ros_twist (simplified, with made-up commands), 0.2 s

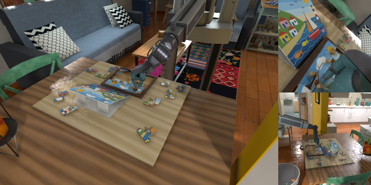R 566 -201 64, 0 0 -100, -6 -100 0, 0, tips 15 40 122, 19 62 122, 6 37 87, -9 31 78, -19 32 70. Base. Camera 1240 93 596, -72 -31 -63, -39 92 0

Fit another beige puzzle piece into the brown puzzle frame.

twist: {linear: {x: -0.003, y: 0.002, z: -0.016}, angular: {x: 0.00, y: 0.00, z: 0.00}}
gripper: {position: 0.000}
thumb: {thumb_x: 0.000, thumb_y: 0.000, thumb_z: 0.000}
index: {index_x: 0.000, index_y: 0.000, index_z: 0.000}
middle: {middle_x: 0.000, middle_y: 0.000, middle_z: 0.000}
ring: {ring_x: 0.000, ring_y: 0.000, ring_z: 0.000}
little: {little_x: 0.000, little_y: 0.000, little_z: 0.000}
cmd_vel: {linear: {x: 0.000, y: 0.000}, angular: {z: 0.00}}
